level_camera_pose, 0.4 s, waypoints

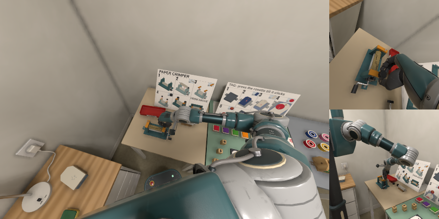R 0 673 306, 2 100 -1, -89 2 46, 19, tips 15 30 124, 24 64 124, 6 65 124, -10 40 59, -21 40 53. Base. Head -17 57. Camera 778, 0 84 54, 100 0 0
R500668327502600499411502546019t500500500i500500500m500500500r500500500l500500500 B500500500 E500500

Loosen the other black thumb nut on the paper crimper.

R500668327501600500401501487005t501513496i499494499m500494498r500501498l500501498
